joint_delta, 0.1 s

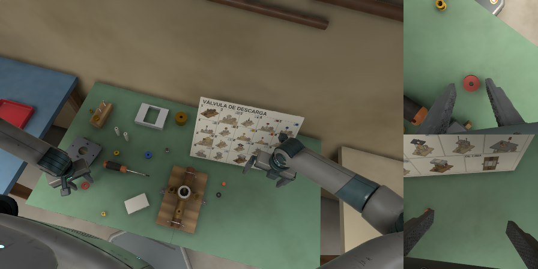R joints 86 53 -119 106 77 -60 58, 533 -337 150, 0 0 -100, 0 -100 0, 128. L joints 57 62 -123 131 30 -62 -38, 260 320 37, 0 0 -100, -77 64 0, 53. Torso joints 925. Base. Camera 165 -131 1037, 45 8 -89, 36 -93 10

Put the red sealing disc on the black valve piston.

L497504501499497502498500 B500500500
